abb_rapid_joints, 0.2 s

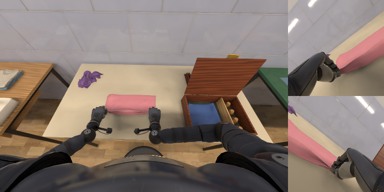R joints 31 27 -99 104 -40 -86 105, 416 -50 34, 51 -1 -86, 86 -1 51, 0, tips 13 39 125, 21 50 126, 4 51 125, -12 47 122, -27 49 109. L joints -17 49 -35 110 -55 -37 100, 421 271 35, 50 -1 -86, -86 2 -50, 0, tips 15 -40 125, 17 -54 126, 4 -51 125, -13 -47 122, -28 -49 109. Torso joints 810. Base. Head 0 57. Camera 119 0 707, 54 0 -84, 0 -100 0
T_ROB_R: MoveAbsJ [31.4,26.7,-99.4,104.0,-39.7,-86.5,105.0], vmax, fine, tool0;
T_ROB_R: g_MoveTo 0.0;
T_ROB_R: Set_thumb [13.4,38.6,124.6];
T_ROB_R: Set_index [20.9,50.2,125.6];
T_ROB_R: Set_middle [3.9,50.6,125.3];
T_ROB_R: Set_ring [-12.0,46.6,121.9];
T_ROB_R: Set_little [-27.2,49.1,108.7];
T_ROB_L: MoveAbsJ [-17.0,49.1,-34.7,110.0,-55.1,-37.1,99.5], vmax, fine, tool0;
T_ROB_L: g_MoveTo 0.0;
T_ROB_L: Set_thumb [14.8,-39.7,125.1];
T_ROB_L: Set_index [17.1,-53.7,126.0];
T_ROB_L: Set_middle [4.2,-51.5,125.3];
T_ROB_L: Set_ring [-12.6,-47.3,121.9];
T_ROB_L: Set_little [-28.0,-48.9,109.4];
Set_torso [809.6];
Set_base [0.0,0.0,0.0];
Set_head [0.0,57.2];

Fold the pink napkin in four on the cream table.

T_ROB_R: MoveAbsJ [30.2,26.4,-100.2,103.1,-42.3,-87.1,106.2], vmax, fine, tool0;
T_ROB_R: g_MoveTo 0.5;
T_ROB_R: Set_thumb [18.8,68.9,110.2];
T_ROB_R: Set_index [19.2,32.5,117.4];
T_ROB_R: Set_middle [4.8,42.5,120.9];
T_ROB_R: Set_ring [-12.5,47.5,121.8];
T_ROB_R: Set_little [-27.1,49.1,108.8];
T_ROB_L: MoveAbsJ [-19.1,47.9,-33.7,109.1,-60.8,-36.7,103.2], vmax, fine, tool0;
T_ROB_L: Set_thumb [18.2,-71.6,109.7];
T_ROB_L: Set_index [19.6,-35.3,118.1];
T_ROB_L: Set_middle [4.7,-43.3,121.5];
T_ROB_L: Set_ring [-12.6,-47.6,121.9];
T_ROB_L: Set_little [-27.9,-48.9,109.4];
